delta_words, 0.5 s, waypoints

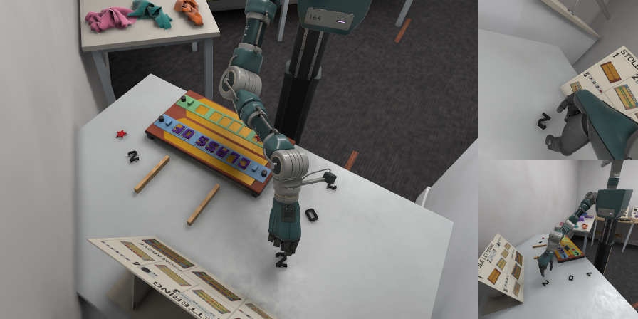R 175 833 374, 0 100 1, 1 1 -100, 32, tips 16 14 124, 15 79 125, 7 44 74, -10 40 66, -22 39 60. Base. Camera 886, 5 79 61, 100 -6 0

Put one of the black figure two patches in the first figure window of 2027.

R right 1 down 42 near 24 tipnear 1 cw 3 open 1t500500500i500500500m500499499r500500500l501500500 B500500500
